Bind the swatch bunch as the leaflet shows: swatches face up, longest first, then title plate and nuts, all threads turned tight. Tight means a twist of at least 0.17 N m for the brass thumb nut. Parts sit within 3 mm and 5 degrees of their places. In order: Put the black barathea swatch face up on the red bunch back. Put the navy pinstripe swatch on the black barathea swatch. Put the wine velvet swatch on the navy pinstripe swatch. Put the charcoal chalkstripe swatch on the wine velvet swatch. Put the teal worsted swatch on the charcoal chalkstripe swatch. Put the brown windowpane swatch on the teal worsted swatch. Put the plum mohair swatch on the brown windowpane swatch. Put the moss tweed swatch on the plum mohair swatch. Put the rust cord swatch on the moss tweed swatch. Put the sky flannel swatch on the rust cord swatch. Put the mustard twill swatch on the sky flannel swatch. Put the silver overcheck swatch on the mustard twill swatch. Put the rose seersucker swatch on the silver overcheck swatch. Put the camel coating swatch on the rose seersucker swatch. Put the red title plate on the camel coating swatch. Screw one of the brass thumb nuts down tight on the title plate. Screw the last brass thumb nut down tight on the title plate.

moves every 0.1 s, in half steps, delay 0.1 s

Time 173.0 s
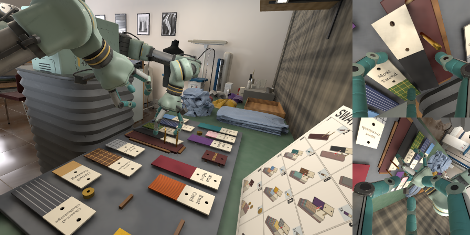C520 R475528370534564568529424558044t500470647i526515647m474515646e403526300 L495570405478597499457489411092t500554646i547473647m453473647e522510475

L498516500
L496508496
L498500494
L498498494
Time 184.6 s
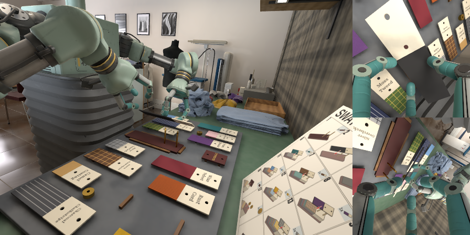C520 R477534379534564568529424558037t500474647i523513647m477513647e408532304 L502553401474582450465443425060t500540646i531480646m469480646e518518500

R507542572 L510492494484502504500
R507538568 L506494496490502504500
R505530552 L502496498494500502500
R502520538
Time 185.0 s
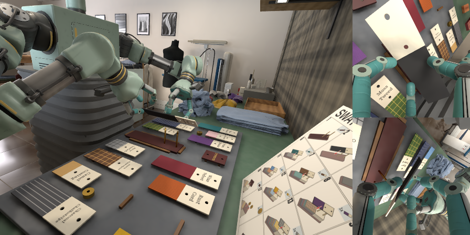C520 R478541391534564568529424558037t500474647i523513647m477513647e414539310 L504552400471577443466436431060t500540646i531480646m469480646e517520502

R500510520
hold
hold
hold
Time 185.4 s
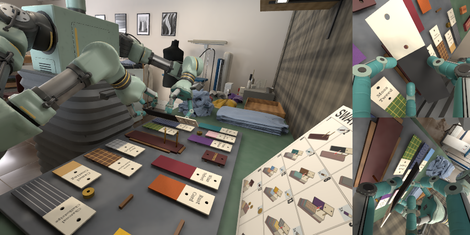C520 R479544395534564568529424558037t500474647i523513647m477513647e415540312 L504552399471576442466435432060t500540646i531480646m469480646e516520503

hold
hold
R498498498 L496496500
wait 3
R502502510
R508508520
